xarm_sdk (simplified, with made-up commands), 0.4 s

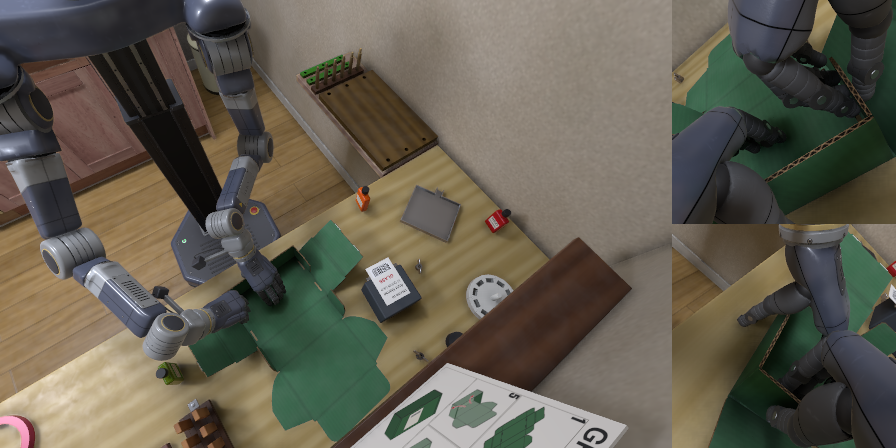R 513 -33 50, -1 0 -100, -22 98 0, 0, tips 15 39 124, 21 52 126, 4 51 125, -12 49 122, -27 49 109. L 481 53 16, 3 -1 -100, -98 -20 -2, 96, tips 15 9 124, 21 -100 126, 4 -104 125, -12 -105 122, -28 -104 103. Base. Camera 755 65 953, -34 27 -90, 49 87 7
right.set_servo_cartesian([513.1, -33.1, 49.6, 179.8, -0.5, -167.4])
right.set_gripper_position(0)
right.move_thumb(15.4, 39.1, 124.5)
right.move_index(20.9, 52.4, 126.0)
right.move_middle(4.3, 51.3, 124.5)
right.move_ring(-12.4, 48.8, 121.5)
right.move_little(-27.4, 48.6, 109.3)
left.set_servo_cartesian([480.6, 52.5, 15.7, -178.6, -0.7, -78.6])
left.set_gripper_position(850)
left.move_thumb(14.7, 9.0, 123.9)
left.move_index(21.0, -99.6, 126.1)
left.move_middle(4.2, -104.3, 125.2)
left.move_ring(-12.4, -104.8, 121.5)
left.move_little(-28.0, -103.6, 102.7)
base.move(0.0, 0.0, 0.0)

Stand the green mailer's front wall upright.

right.set_servo_cartesian([515.1, -33.0, 47.3, 179.9, -0.5, -167.4])
right.set_gripper_position(41)
right.move_thumb(14.9, 35.1, 124.7)
right.move_index(21.0, 56.7, 126.2)
right.move_middle(4.3, 55.6, 124.7)
right.move_ring(-12.0, 52.9, 121.6)
right.move_little(-27.9, 53.3, 109.3)
left.set_servo_cartesian([477.7, 53.8, -6.0, -181.4, 0.1, -78.6])
left.move_thumb(15.2, 9.4, 123.8)
left.move_index(21.3, -103.9, 124.5)
left.move_middle(6.2, -111.3, 125.2)
left.move_little(-28.3, -103.3, 103.5)
base.move(0.0, 0.1, 0.0)
